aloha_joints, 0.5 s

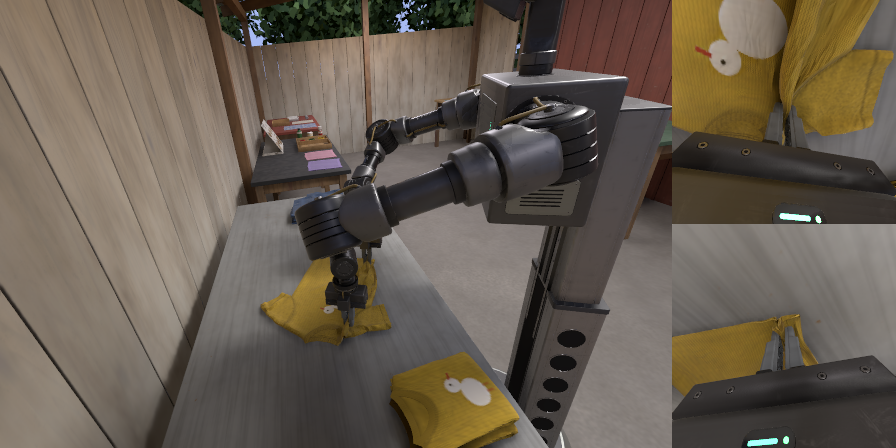R joints 75 17 -119 90 -57 -14 72, 462 -149 14, 0 1 -100, -100 -2 0, 5. L joints 74 19 -118 92 -58 -16 73, 457 165 14, 0 0 -100, -100 -1 0, 6. Torso joints 852. Base. Camera 251 820 680, 28 -85 -45, -96 -27 -9
[1.300, 0.331, -2.052, 1.599, -1.009, -0.273, 1.267, 0.05, 1.312, 0.290, -2.073, 1.570, -0.987, -0.246, 1.253, 0.05, 0.852, 0.000, 0.000, 0.000]

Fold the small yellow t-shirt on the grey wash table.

[1.295, 0.331, -2.052, 1.587, -1.004, -0.263, 1.256, 0.00, 1.310, 0.286, -2.076, 1.561, -0.991, -0.245, 1.251, 0.00, 0.851, 0.000, 0.000, 0.000]
